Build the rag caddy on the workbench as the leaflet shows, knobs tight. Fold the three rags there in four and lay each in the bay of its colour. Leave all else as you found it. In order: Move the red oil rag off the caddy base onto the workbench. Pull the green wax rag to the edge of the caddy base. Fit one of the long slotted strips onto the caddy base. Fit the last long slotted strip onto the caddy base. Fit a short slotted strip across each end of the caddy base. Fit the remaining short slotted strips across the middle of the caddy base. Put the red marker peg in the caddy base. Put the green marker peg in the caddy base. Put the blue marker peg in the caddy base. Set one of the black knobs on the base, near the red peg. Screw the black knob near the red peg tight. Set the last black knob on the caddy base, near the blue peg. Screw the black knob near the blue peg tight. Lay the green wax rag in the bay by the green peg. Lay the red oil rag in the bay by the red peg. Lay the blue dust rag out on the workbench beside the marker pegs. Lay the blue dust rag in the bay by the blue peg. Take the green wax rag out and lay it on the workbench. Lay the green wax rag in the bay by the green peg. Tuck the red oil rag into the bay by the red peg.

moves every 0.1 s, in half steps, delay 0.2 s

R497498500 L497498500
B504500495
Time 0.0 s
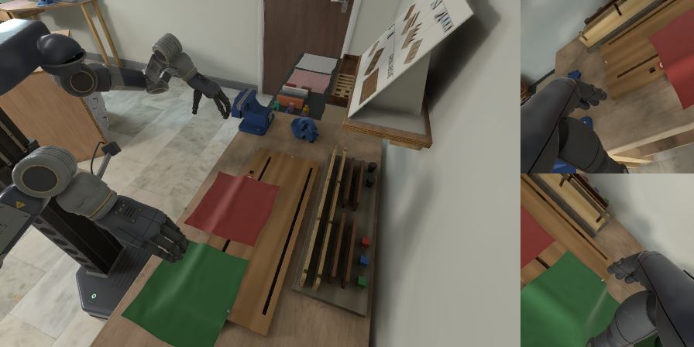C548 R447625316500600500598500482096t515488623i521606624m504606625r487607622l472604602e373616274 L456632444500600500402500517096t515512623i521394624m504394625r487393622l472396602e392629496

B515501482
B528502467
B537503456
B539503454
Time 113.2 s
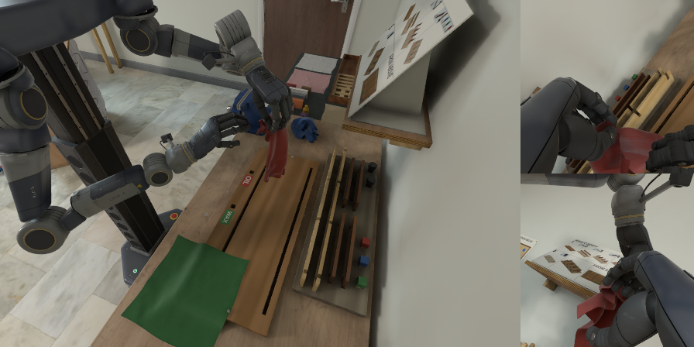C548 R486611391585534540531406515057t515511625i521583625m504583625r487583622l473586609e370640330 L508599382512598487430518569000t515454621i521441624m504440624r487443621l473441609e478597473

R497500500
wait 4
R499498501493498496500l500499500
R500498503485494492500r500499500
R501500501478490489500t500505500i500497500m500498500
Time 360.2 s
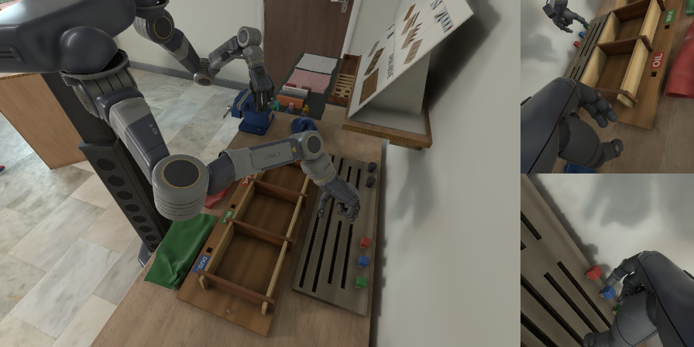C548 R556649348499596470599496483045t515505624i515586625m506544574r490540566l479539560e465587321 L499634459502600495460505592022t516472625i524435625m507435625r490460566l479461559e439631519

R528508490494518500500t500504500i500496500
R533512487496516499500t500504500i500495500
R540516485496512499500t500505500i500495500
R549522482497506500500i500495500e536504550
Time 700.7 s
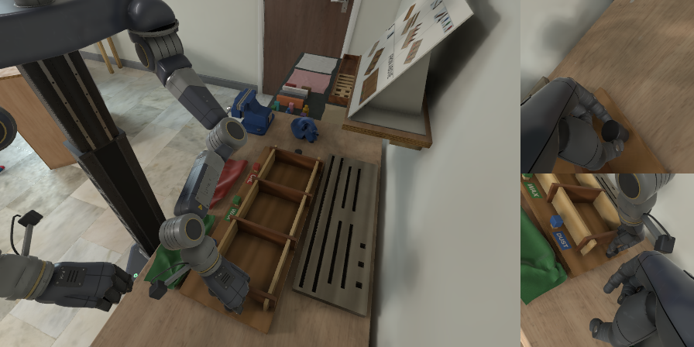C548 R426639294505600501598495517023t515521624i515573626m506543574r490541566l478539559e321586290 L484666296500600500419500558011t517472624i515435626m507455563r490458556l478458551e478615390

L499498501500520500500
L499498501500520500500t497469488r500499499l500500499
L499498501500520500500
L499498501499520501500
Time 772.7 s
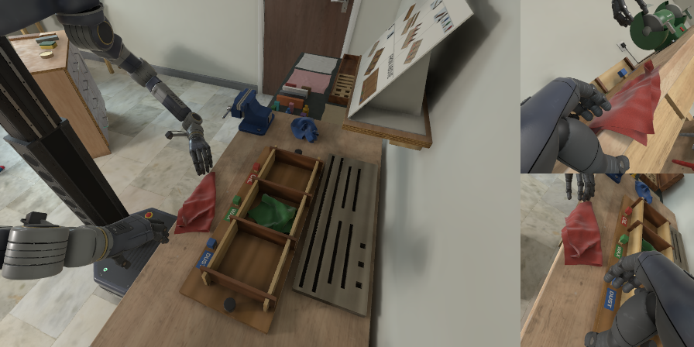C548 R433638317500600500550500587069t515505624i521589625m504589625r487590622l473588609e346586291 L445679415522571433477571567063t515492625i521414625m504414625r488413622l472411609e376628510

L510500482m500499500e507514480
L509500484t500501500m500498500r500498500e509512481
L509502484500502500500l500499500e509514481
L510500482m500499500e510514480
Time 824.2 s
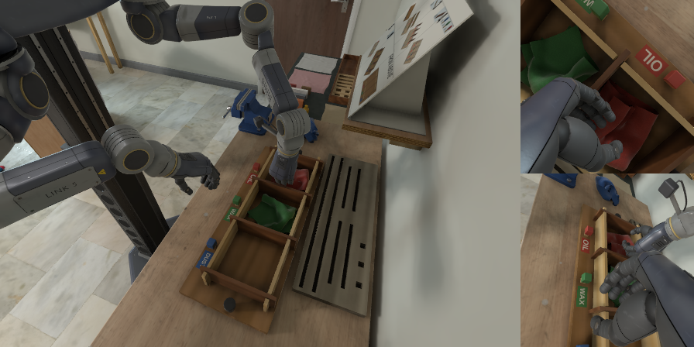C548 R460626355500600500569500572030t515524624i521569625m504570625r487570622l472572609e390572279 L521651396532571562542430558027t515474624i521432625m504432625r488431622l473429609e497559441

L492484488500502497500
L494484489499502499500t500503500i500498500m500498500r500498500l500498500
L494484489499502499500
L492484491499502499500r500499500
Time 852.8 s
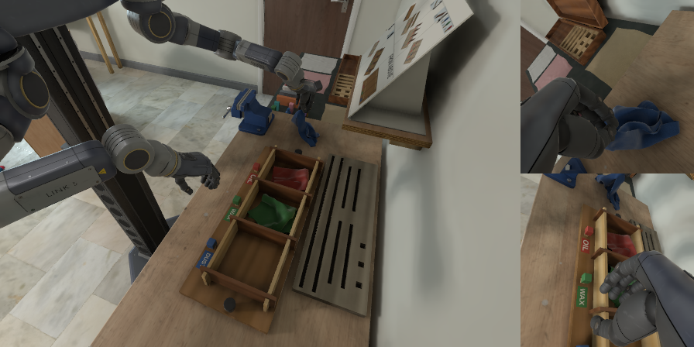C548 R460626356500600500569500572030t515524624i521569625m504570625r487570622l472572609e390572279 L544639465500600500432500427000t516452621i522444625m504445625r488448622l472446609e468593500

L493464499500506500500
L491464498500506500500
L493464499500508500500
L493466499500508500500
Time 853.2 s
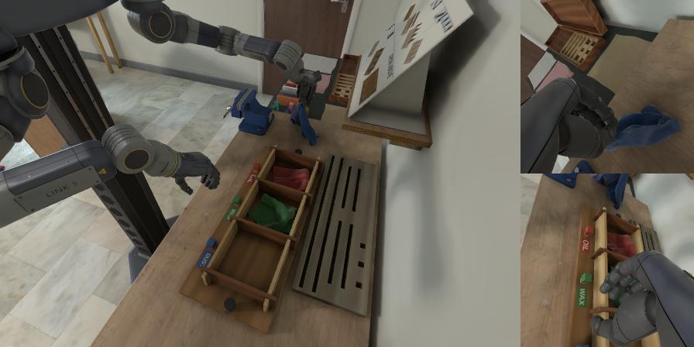C548 R460626356500600500569500572030t515524624i521569625m504570625r487570622l472572609e390572279 L542632465500600500429500430000t516452621i522444625m504445625r488448622l472446609e468591502

L490466499500508500500
L490464499500510500500e501478511
L490464499500510500500
L490466496500510500500
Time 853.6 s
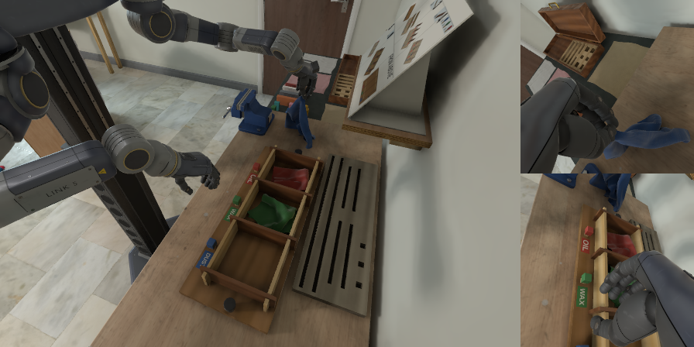C548 R460626356500600500569500572030t515524624i521569625m504570625r487570622l472572609e390572279 L541624464500600500424500435000t516452621i522444625m504445625r488448622l472446609e468587504

L491466498500508500500
L490464499500508500500
L490464499500508500500
L490466499500510500500
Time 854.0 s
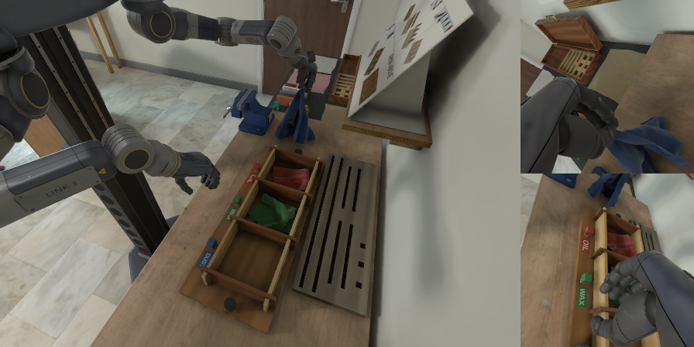C548 R460626356500600500569500572030t515524624i521569625m504570625r487570622l472572609e390572279 L540617464500600500420500440000t516452621i522444625m504445625r488448622l472446609e468584506

L490464496500510500500
L490464496500510500500e502478507
L490466496500510500500
L489466498500510497500
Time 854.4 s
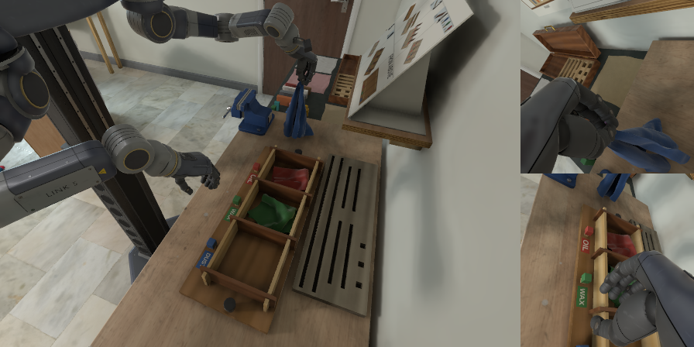C548 R460626356500600500569500572030t515524624i521569625m504570625r487570622l472572609e390572279 L538609463500600501416500446000t516452621i522444625m504445625r488448622l472446609e468580508

L487466497500510497500
L487466494500510497500
L487466494501510496500
L485466492501510496500
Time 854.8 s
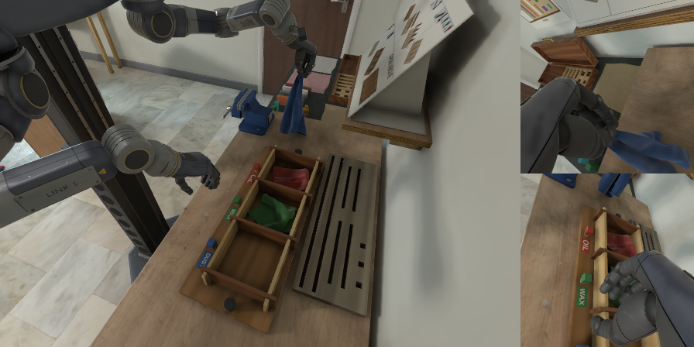C548 R460626356500600500569500572030t515524624i521569625m504570625r487570622l472572609e390572279 L536602463501600501412502453000t516452621i522444625m504445625r488448622l472446609e467578509

L485466492501510496500
L485466492502510494500e499482504
L485466492502510494500e499482504
L487466494501510496500e499486504
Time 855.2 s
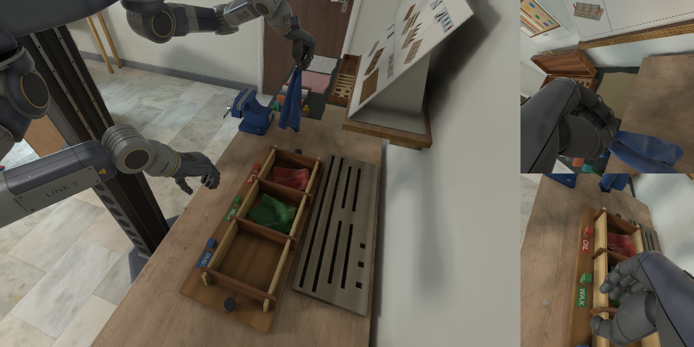C548 R460626356500600500569500572030t515524624i521569625m504570625r487570622l472572609e391572279 L534595461505600501409505460000t516452621i522444625m504445625r488448622l472446609e466575510

L487468494501510496500e499484504
L485468492502512494500
L484468491502512494500
L484466494501510496500
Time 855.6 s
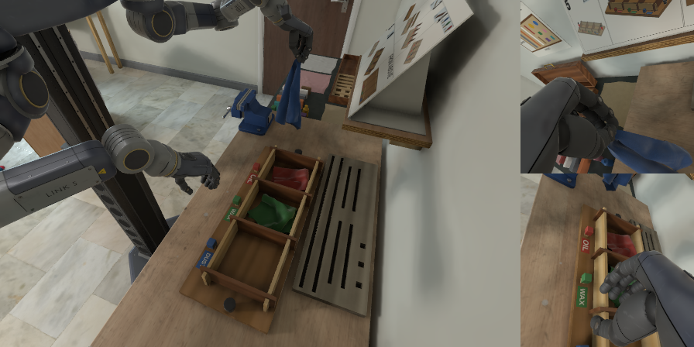C548 R460626356500600500569500572030t515524624i521569625m504570625r487570622l472572609e390572279 L532588460509600502406509466000t516452621i522444625m504445625r488448622l472446609e466572511

L484466494501510496500
L485466492501510496500
L485468492502510494500
L485470492502512494500
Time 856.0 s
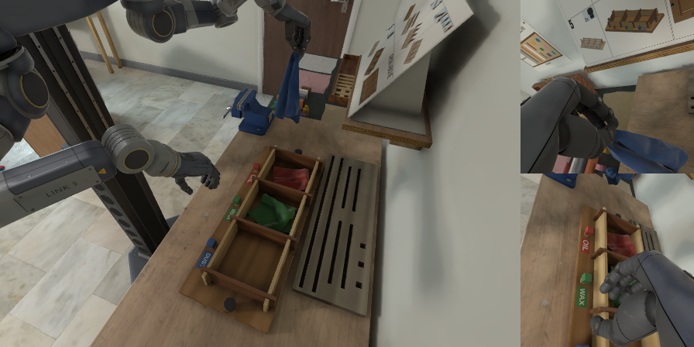C548 R460626356500600500569500572030t515524624i521569625m504570625r487570622l472572609e390572279 L529581458513599503404513474000t516452621i522444625m504445625r488448622l472446609e465570512

L488474495
L493482496501506499500e500488503
L494490498e499488501
hold
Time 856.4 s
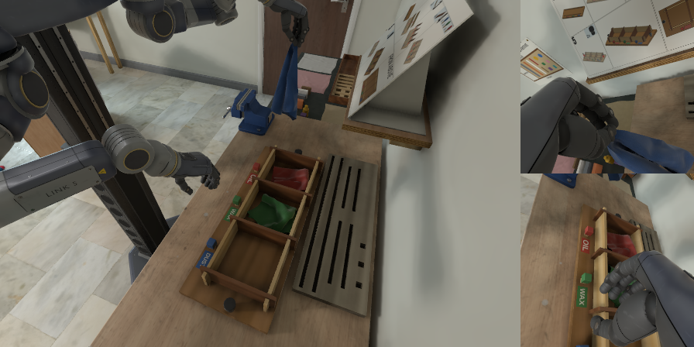C548 R460626356500600500569500572030t515524624i521569625m504570625r487570622l472572609e391572279 L526574457517599503403517482000t516452621i522444625m504445625r488448622l472446609e465567513

L497498500
hold
L497498500499500499500
hold
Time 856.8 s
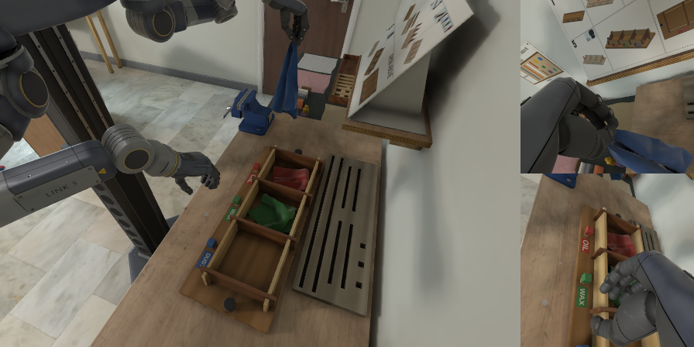C548 R460626356500600500569500572030t515524624i521569625m504570625r487570622l472572609e390572279 L526574456517599504403517483000t516452621i522444625m504445625r488448622l472446609e464566513

hold
hold
hold
hold
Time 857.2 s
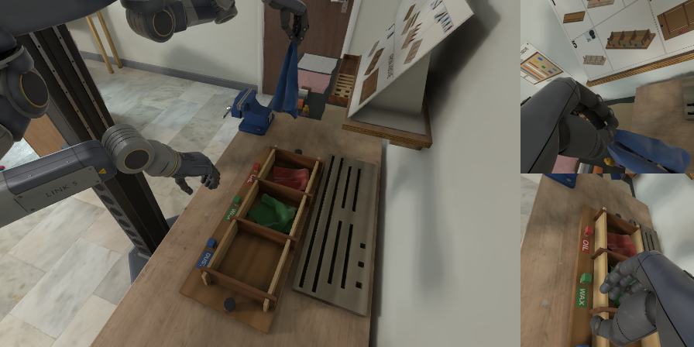C548 R460626356500600500569500572030t515524624i521569625m504570625r487570622l472572609e390572279 L526574456517598503403518483000t516452621i522444625m504445625r488448622l472446609e464567513

hold
hold
hold
hold
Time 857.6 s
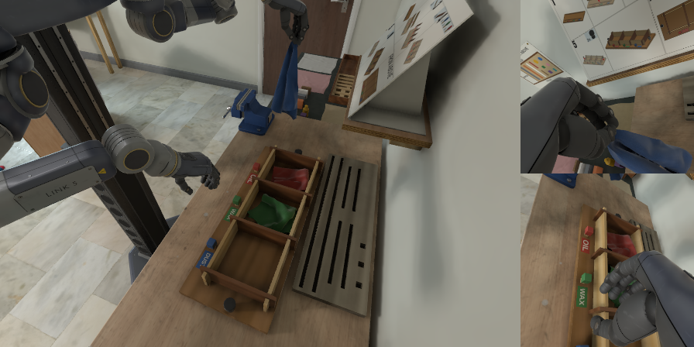C548 R460626356500600500569500572030t515524624i521569625m504570625r487570622l472572609e390572279 L526574456517598503403517483000t516452621i522444625m504445625r488448622l472446609e464567513

hold
hold
hold
hold
hold
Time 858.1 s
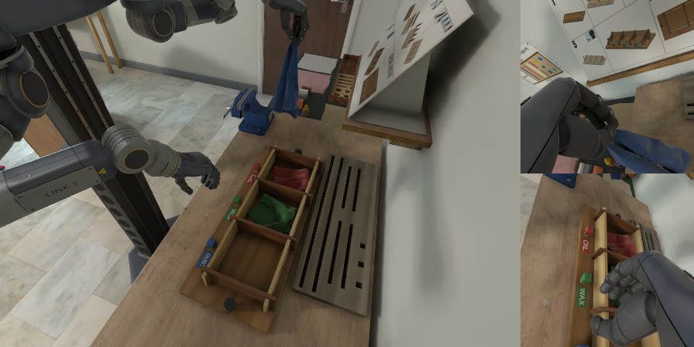C548 R460626356500600500569500572030t515524624i521569625m504570625r487570622l472572609e390572279 L526574456517598503403517483000t516452621i522444625m504445625r488448622l472446609e464567513

hold
hold
hold
R501498499504504501500r500501500 L497498492500502500500
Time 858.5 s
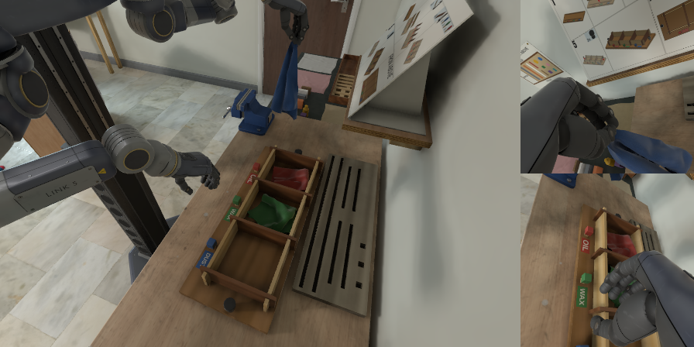C548 R460626356500600500569500572030t515524624i521569625m504570625r487570622l472572609e390572279 L526574456517598503403517483000t516452621i522444625m504445625r488448622l472446609e464567513

R505496494510508504500t500499500i500501500m500501500l500501500 L495496485501506499500
R511494491515512508500r500501500 L494494476500508497500
R512494489518514510500t500498500i500502500m500502500r500502500l500502500 L494494471500510497500
R513494488519516512500 L495494469500512497500
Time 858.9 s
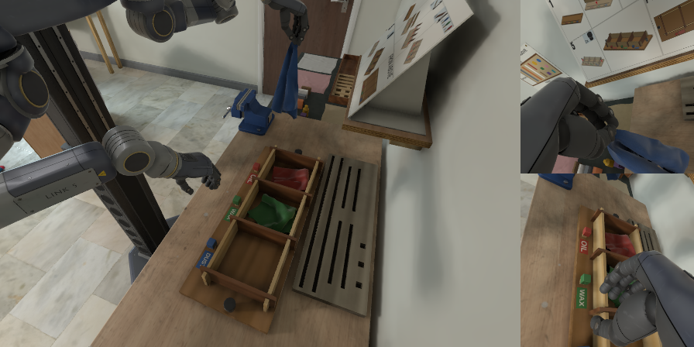C548 R462626355498600505572498569031t515524624i521570625m504570625r487571622l472572609e389573279 L526573454518598503403518486000t516452621i522444625m504445625r488448622l472446609e466566512

R513494488519516512500t500498500l500502500 L494492471500512497500
R513492488520516510500i500501500m500501500 L493492469500512497500
R512492489519516509500t500498500i500502500m500501500r500501500l500502500 L493492469500510497500
R512494489518516510500i500501500m500501500 L493494469500510497500
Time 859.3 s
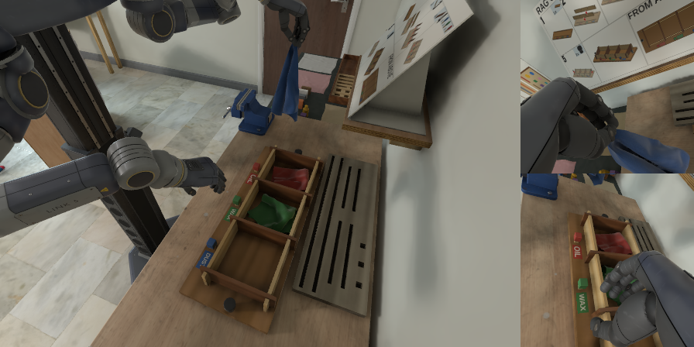C548 R465625353490597520580496560035t515522624i521572625m504572625r487572622l472574609e386577280 L525572447520598501402520494000t516452621i522444625m504445625r488448622l472446609e468566510

R513494488519516512500t500498500i500501500m500502500r500502500 L494494471500512497500e511492491
R513494488519516512500i500501500 L495492469500512497500
R512494489519516512500t500498500i500502500m500502500r500502500l500502500 L493492469500512497500
R512494489519516509500 L493494469499512499500
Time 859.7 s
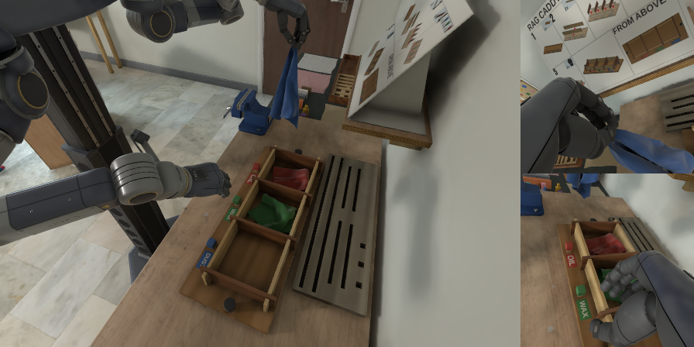C548 R468623351486592535587495549039t515520624i521573625m504574625r487574622l472576609e385581281 L525571440522598500402522502000t516452621i522444625m504445625r488448622l472446609e471565508

R512496489519518509500i500502500m500501500r500502500 L493494469499512499500
R512496489520518510500i500501500e495512503 L494494468500510497500
R511494488520516510500t500498500i500501500m500502500l500502500 L494494468500512497500
R512496487519516509500i500501500 L492494466500512497500
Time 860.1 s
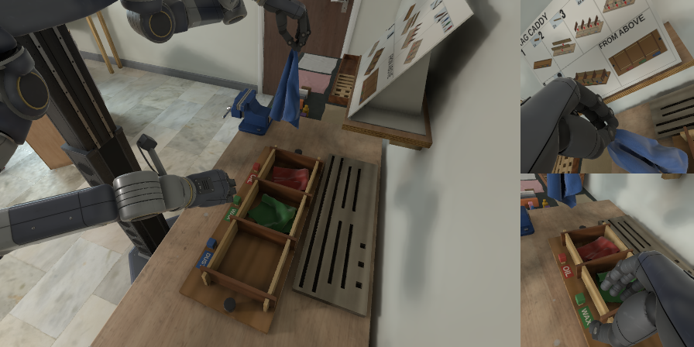C548 R471622349485585551593495536042t515519624i521575625m504575625r487576622l472578609e383584282 L524570433523597497403523511000t516452621i522444625m504445625r488448622l472446609e475564505

R512496489519516506500i500502500r500502500 L491494465498512496500e513494485
R511496491522516506500 L491494462498514496500e513494485
R511496491522516506500t501498500m500501500l500502500 L491494459500516497500e517498481
R511496491521516503500i500501500 L490496457500516497500e519498479
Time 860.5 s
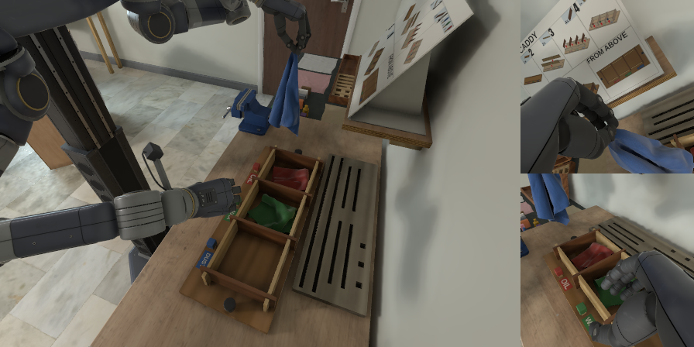C548 R474621347487575565597497524045t514517624i521577625m504577625r487578622l472579609e381589284 L523569425525597495405526520000t516452621i522444625m504445625r488448622l472446609e478564502

R514498491521516500500t500498500i500502500m500502500r500501500 L490498457497516497500e516500479
R512498492520516499500i500501500 L489498455497516497500e517500475
R509498492520516499500t500498500i500502500m500502500r500502500l501501500 L489498452499516499500e518496476
R509498492521516497500i500501500 L487500454499516499500e518500473
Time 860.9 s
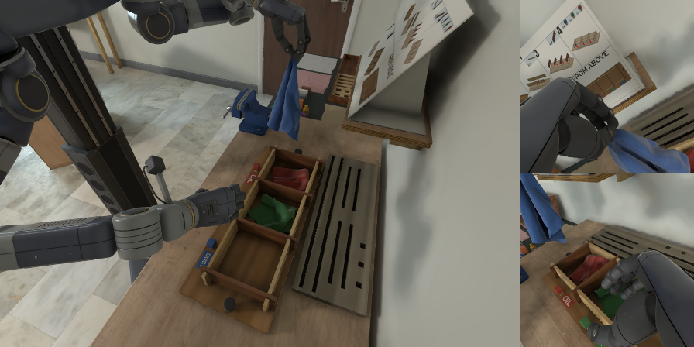C548 R478620345494563577599496511049t515515624i521579625m504579625r487579622l472581609e378595287 L521568415526596491409528531000t516452621i522444625m504445625r488448622l472446609e481563497

R511498494521514497500i500502500m500501500r500502500l500502500 L487498454497516497500e517504475
R511498494521514497500t500499500i500501500m500501500 L490498454498516496500
R511498494521516500500t500498500i500501500m500502500r500502500 L490498454500516497500
R510498495521516500500i500501500m500501500l500501500 L490498454499516499500
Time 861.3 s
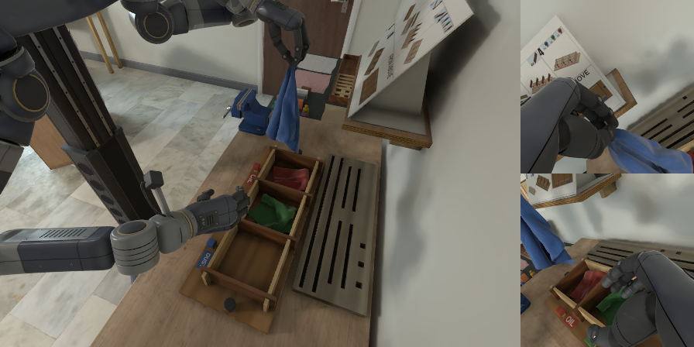C548 R481619344504550587600494499052t515514624i521580625m504580625r487581622l472583609e375602292 L519568405526596487414529541000t516452621i522444625m504445625r488448622l472446609e485563492

R510500495521516497500i500502500m500501500l500502500 L489498452497516497500
R511500494521516497500t500499500m500501500 L487498454497516497500
R510498495521514500500t500498500m500502500r500502500 L487498454497516497500e513498474
R510498495521514500500i500501500 L490498454500516497500e514498472
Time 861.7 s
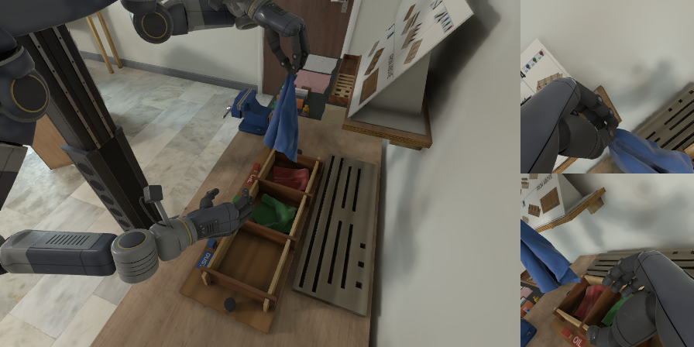C548 R484618342516535592599494486055t515512624i521582625m504582625r487582622l472585609e372609298 L517568394526595483420531551000t516452621i522444625m504445625r488448622l472446609e489564486

R510498495520516499500i500502500m500502500l500501500 L490498454500516497500e514500469
R510498495520516499500t500499500m500501500 L489498452497516497500e511500475
R510498495520514499500t500499500m500501500r500501500 L489498455497516497500e510502477
R508498497517512499500 L490498467499514499500
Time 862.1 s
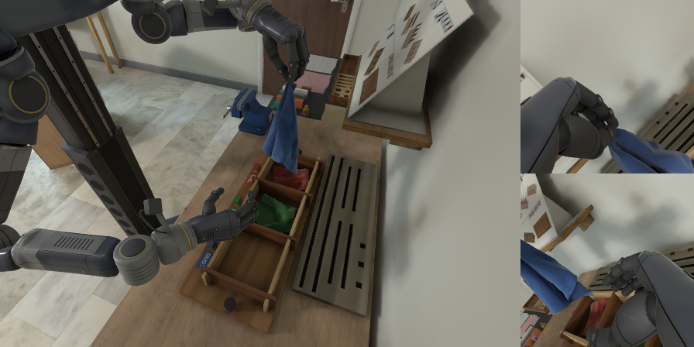C548 R487618341526520594596497474059t515510624i521584625m504584625r487584622l472586609e370615304 L516568383525594479427533561000t516452621i522444625m504445625r488448622l472446609e492563480

R504500498511508499500 L493498478499510499500
R501500501506504500500 L497498489
hold
hold
